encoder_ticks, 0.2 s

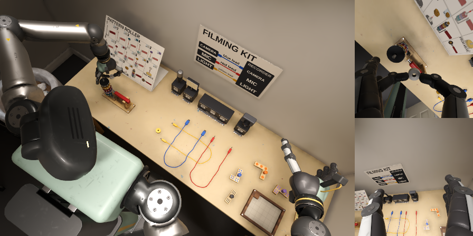R joints 87 133 -58 128 -42 20 -154, 399 -536 600, 92 9 -39, 2 -98 -20, 126, tips 0 -75 145, 23 74 147, 0 74 147, -23 74 147. L joints 107 59 -121 110 -72 2 -88, 475 344 216, 0 0 -100, 68 -73 0, 19, tips 0 20 129, 23 -78 145, 0 -17 131, -23 -78 145. Torso joints 856. Base. Camera 64 -264 1217, 36 17 -92, 52 -86 4
3042,3557,1391,3503,1574,2276,293,126,0,-75,145,23,74,147,0,74,147,-23,74,147,3261,2720,677,3297,1231,2075,1045,19,0,20,129,23,-78,145,0,-17,131,-23,-78,145,856,0,0,2048

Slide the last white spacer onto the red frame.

3040,3556,1391,3503,1574,2275,293,126,0,-75,145,23,74,147,0,74,147,-23,74,147,3273,2796,653,3327,1229,2051,867,5,0,14,127,23,-78,145,0,-9,127,-23,-78,145,856,0,0,2048
